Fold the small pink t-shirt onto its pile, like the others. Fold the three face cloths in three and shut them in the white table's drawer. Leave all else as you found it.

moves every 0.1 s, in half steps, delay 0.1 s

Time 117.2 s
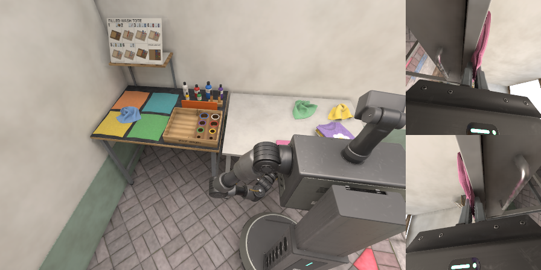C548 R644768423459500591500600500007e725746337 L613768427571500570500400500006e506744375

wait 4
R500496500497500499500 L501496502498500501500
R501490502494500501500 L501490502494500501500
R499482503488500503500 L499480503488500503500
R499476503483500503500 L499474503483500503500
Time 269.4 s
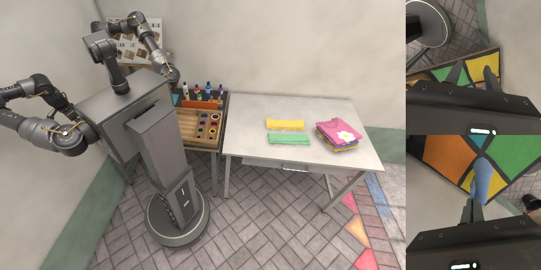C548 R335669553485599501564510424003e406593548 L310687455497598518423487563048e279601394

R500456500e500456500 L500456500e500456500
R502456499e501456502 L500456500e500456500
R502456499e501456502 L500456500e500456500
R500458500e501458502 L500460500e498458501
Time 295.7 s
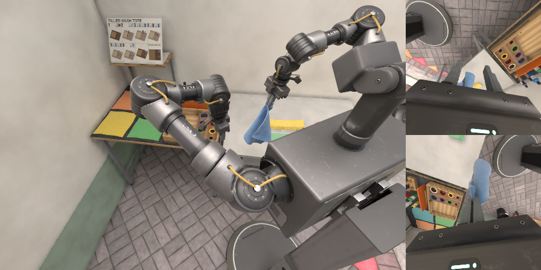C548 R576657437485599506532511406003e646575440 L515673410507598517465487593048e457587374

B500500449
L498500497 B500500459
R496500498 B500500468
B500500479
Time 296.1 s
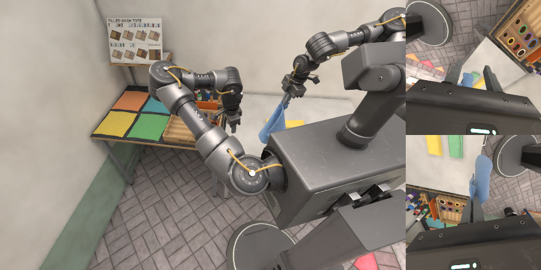C548 R591657438486599508520511403003e661575432 L527673418509598516477487596048e466587390

L497500499 B500500490
R496500500 L496500498 B505500498
B515500501
R497500502500500500500 B528500501
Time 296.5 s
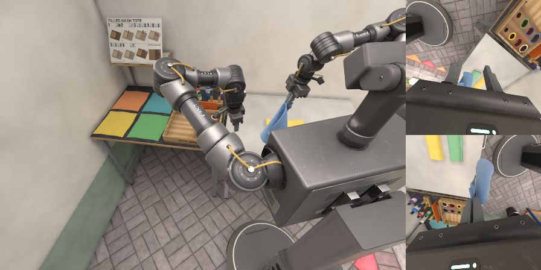C548 R593657439486599509518512402003e662575433 L528673420509598516479486597048e466587394

B541500501
B551500501
B558500501
B561500501
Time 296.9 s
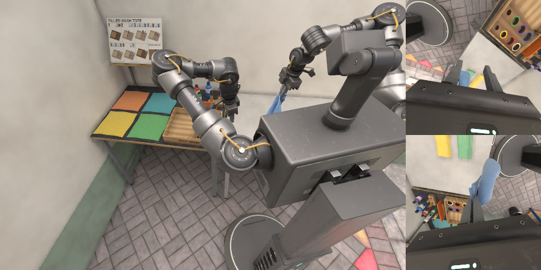C548 R588657460486599509519511402003e658575453 L524674441509598516479487597048e462587414

R499498498500500500500 B562500501
B559500501
B555500501
B546500501
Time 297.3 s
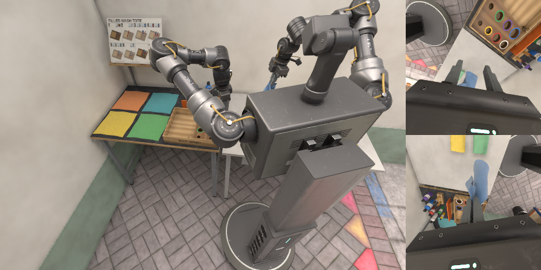C548 R582657484486599508519511402003e652575477 L518674466509598516479487597048e457587438

L501498497 B537500501
B524500500
B512500500
hold
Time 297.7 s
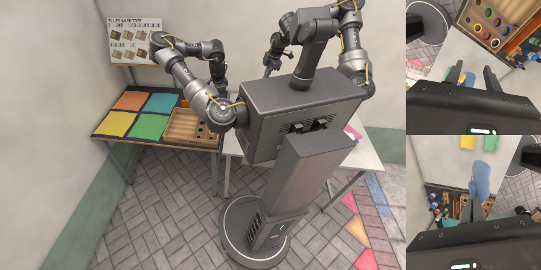C548 R580658497486599508519511402003e649575489 L515674478509598515478487597048e454587449

hold
hold
hold
hold
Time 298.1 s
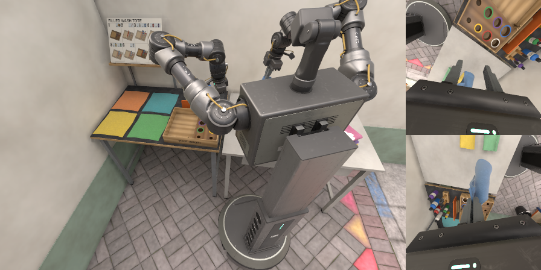C548 R580657494486599509519512403003e650575488 L516673476509598516478486597048e454587448

hold
hold
hold
hold
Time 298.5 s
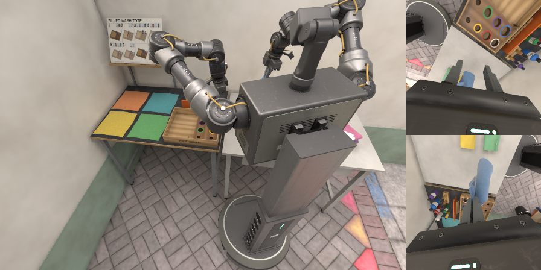C548 R580657495486599509519511403003e650575489 L516673476509598516478487597048e454587448

hold
hold
hold
hold
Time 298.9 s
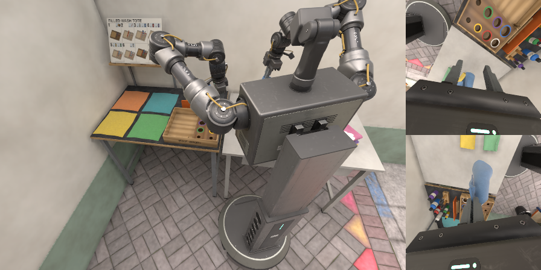C548 R580657495486599508519511403003e650575488 L516674476509598516478487597048e454587448

hold
hold
hold
hold
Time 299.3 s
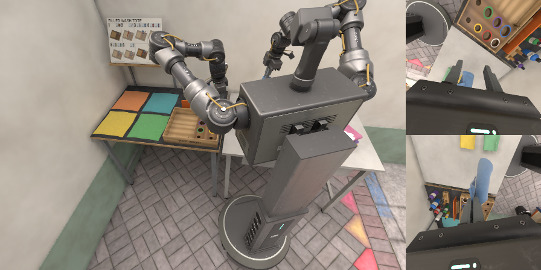C548 R580657495486599509519511403003e650575488 L516673476509598516478487597048e454587448

hold
hold
hold
hold
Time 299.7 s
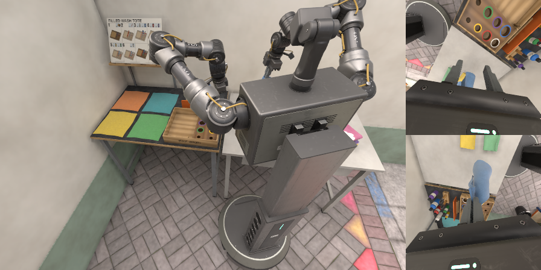C548 R580657495486599509519511403003e650575488 L516673476509598516478487597048e454587448

hold
hold
hold
hold
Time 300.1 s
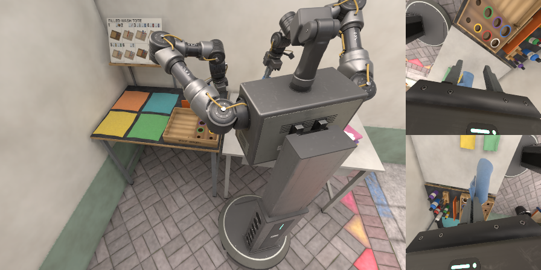C548 R580657495486599509519511403003e650575488 L516673476509598516478487597048e454587448

hold
hold
hold
hold
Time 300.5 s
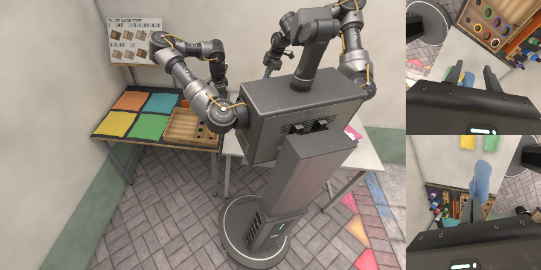C548 R580657495486599509519511403003e650575488 L516673476509598516478487597048e454587448

hold
hold
hold
hold
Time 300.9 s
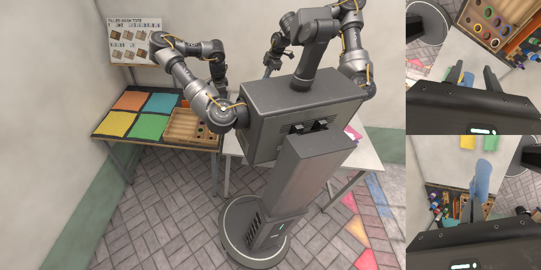C548 R580657495486599509519511403003e650575488 L516673476509598516478487597048e454587448

hold
hold
hold
hold
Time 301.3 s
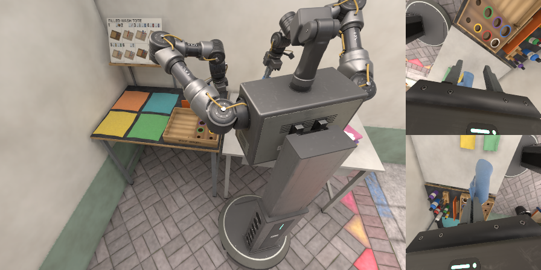C548 R580657495486599509519511403003e650575488 L516673476509598516478487597048e454587448

hold
hold
hold
hold
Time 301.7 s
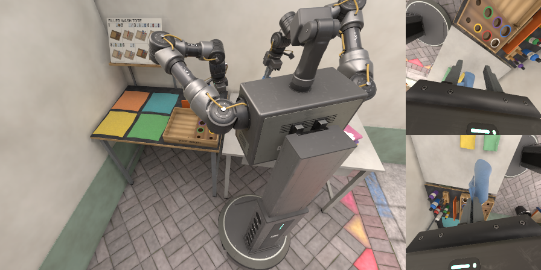C548 R580657495486599509519511403003e650575488 L516673476509598516478487597048e454587448

hold
hold
hold
hold
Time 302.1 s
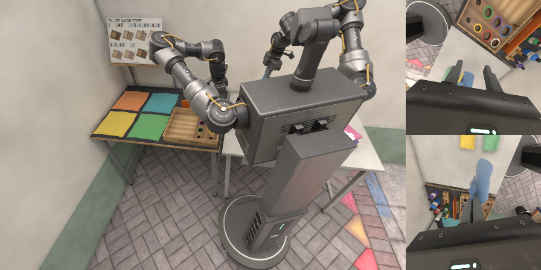C548 R580657495486599509519511403003e650575488 L516673476509598516478487597048e454587448

hold
hold
hold
hold
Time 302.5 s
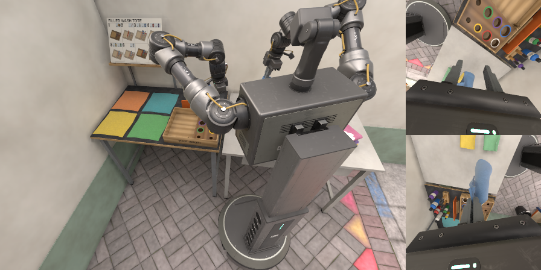C548 R580657495486599509519511403003e650575488 L516673476509598516478487597048e454587448

hold
hold
hold
hold
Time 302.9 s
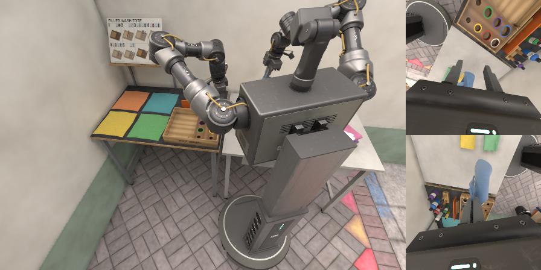C548 R580657495486599509519511403003e650575488 L516673476509598516478487597048e454587448

hold
hold
hold
L501500502499502498500
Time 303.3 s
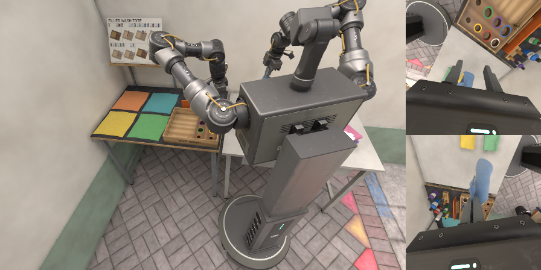C548 R580657495486599509519511403003e650575488 L516673476509598516478487597048e454587448

L505502504495506496500
L511506510490512492500
L514508515487516487497
L516510519485522483500
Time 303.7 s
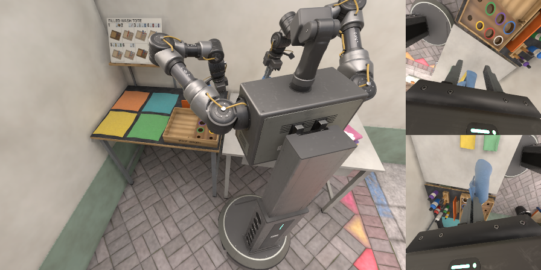C548 R580657495486599509519511403003e650575488 L517674478515598509485493599048e453590449

L520510521485524479500
L523512523484526477500
L524514525485528474495
L527514526485528472500
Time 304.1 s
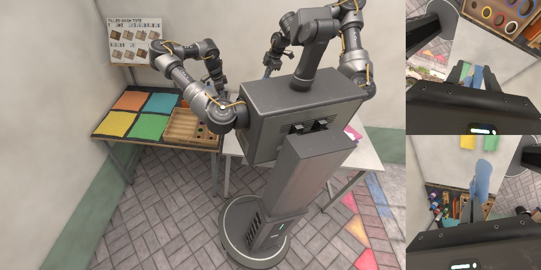C548 R580657495486599509519511403003e650575488 L522677483531595493504506600040e452597451

L529514525485528472500
L529512522488526472500
L529512522490524471496
L533512520490522471500
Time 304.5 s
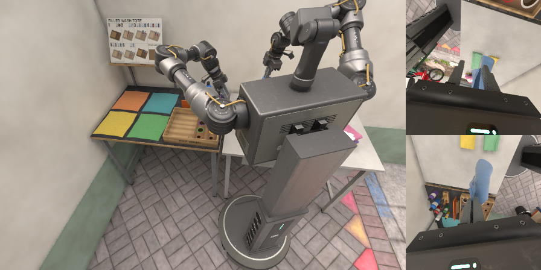C548 R580657495486599509519511403003e650575488 L528680488547585477525512596036e456604455

L537512520490522471500
L545512520491522470500
L552514520492520467496
L556514520493520465500
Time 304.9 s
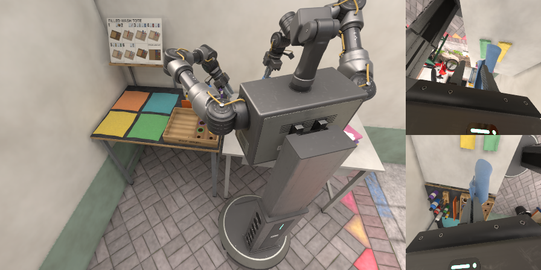C548 R580657495486599509519511403003e650575488 L537682492560571463543511590032e465611462

L556512520494518466500
L550510517495516468500
L543510514495512473500
L531508509498508480500
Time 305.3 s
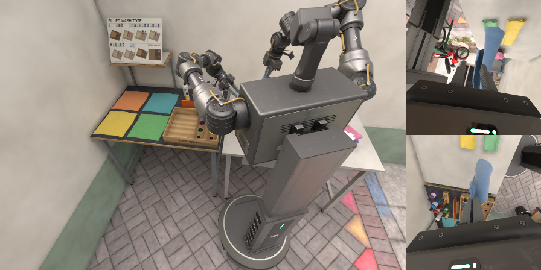C548 R580657495486599509519511403003e650575488 L547684496569555452555503583032e478619468

L522504506499506487497
L511502503
hold
hold
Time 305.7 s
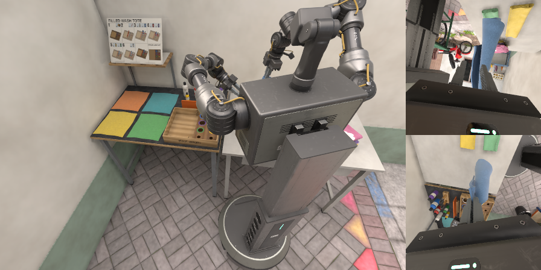C548 R580657495486599509519511403003e650575488 L550685497571550450557500582032e482621469

hold
hold
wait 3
L506504494
L514512489500500500493
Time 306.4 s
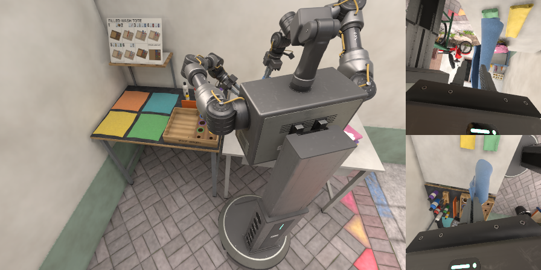C548 R580657495486599509519511403003e650575488 L550685497571550450557500582029e481621469

L522520482
L528526476500500500490
L531526474
L531528474
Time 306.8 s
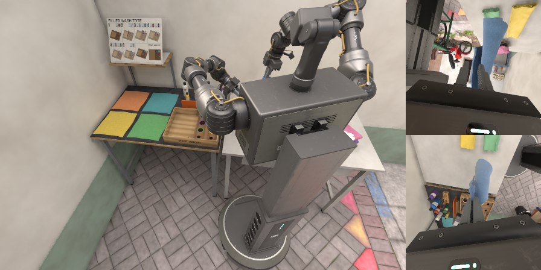C548 R580657495486599509519511403003e650575488 L555690493571550450557500582019e481626468

L531524477
L529522478
L528520481
L528520481
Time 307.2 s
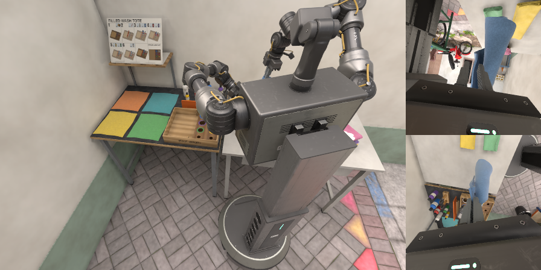C548 R580657495486599509519511403003e650575488 L562695488571550450557500582019e481631468

L526516482
L522516482
L518512487
L512506493
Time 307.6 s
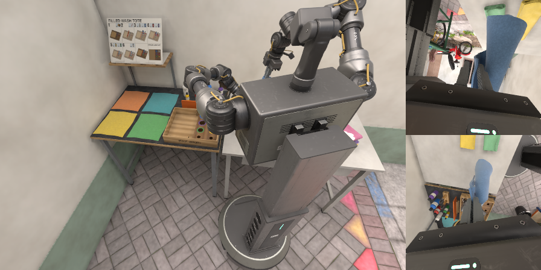C548 R580657495486599509519511403003e650575488 L567698485571550450557500582019e482635468

hold
L501502497
hold
hold
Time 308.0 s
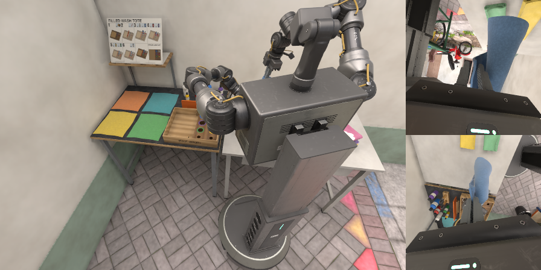C548 R580657495486599509519511403003e650575488 L568699484571550450557500582019e482636468

hold
hold
hold
hold
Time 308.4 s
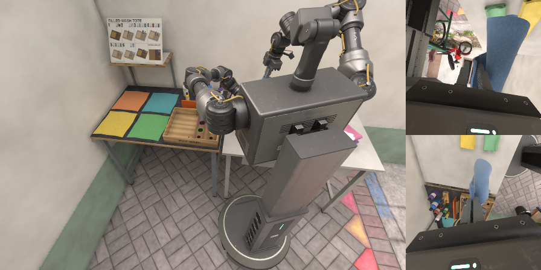C548 R580657495486599509519511403003e650575488 L568699484571550450557500582019e482636468

hold
hold
L501500502500500500480
L502500503
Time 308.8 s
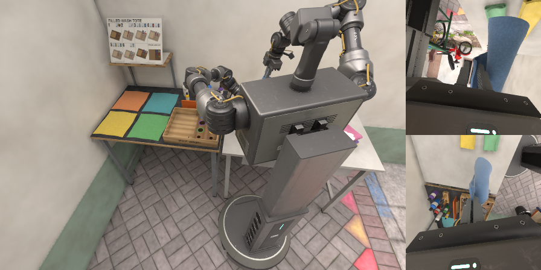C548 R580657495486599509519511403003e650575488 L568699484571550450557500582019e483635468

hold
hold
hold
hold
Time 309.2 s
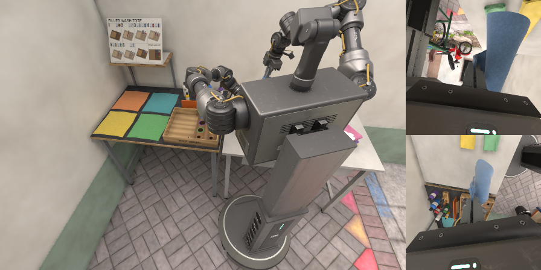C548 R580657495486599509519511403003e650575488 L568699484571550450557500582003e483635468

hold
hold
hold
L497496502501500502500
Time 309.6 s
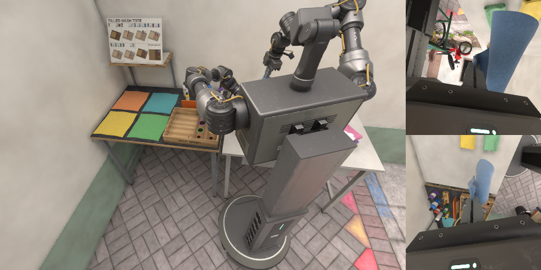C548 R580657495486599509519511403003e650575488 L568699484571550450557500582003e483635468

R501500502500502500500 L490494503502498503500
R502502503498504501500 L484490508504496507500
R502502503497506499500 L477486509505496509500
R503502505497506499500 L472482515509496511500e477462497
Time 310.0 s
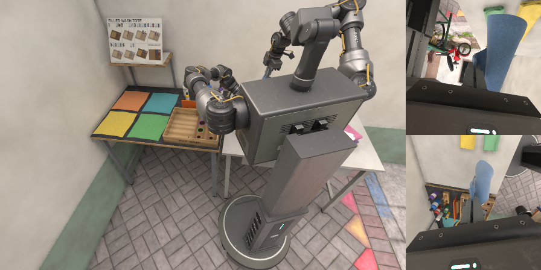C548 R580658495486599508518510402003e650576489 L566698485570553453556500583003e480632467

R502504508498506501500 L466480518508494514500
R502504508498506501500 L465476519509492515500
R505504509498508501500 L466476518509492515500
R505504509498508501500 L467476519510492517500
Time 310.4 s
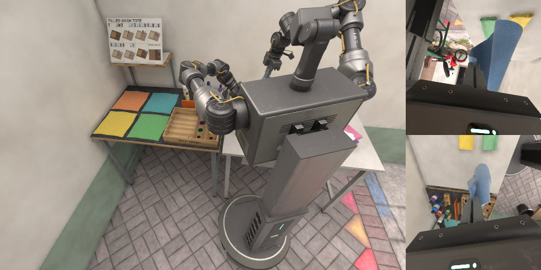C548 R581658497486599507514509401003e651577489 L559693489566563460552500586003e475624467

R505504509500508500500 L471474522510492517500
R504504511500506500500 L474474523510492517500
R506504515500506500500 L476472526510490517500
R509504518498508501500 L474470530511488519500
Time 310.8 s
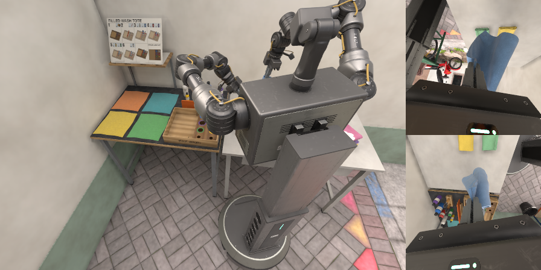C548 R582659499486599507509508401003e651578490 L553688494560573468547500588003e473616466

R511504522500510500500 L476468533511488519500
R512506523500508500500 L475466536512486521500
R513504525500508500500 L479466538512486521500
R513504525500508500500 L480466540512486521500
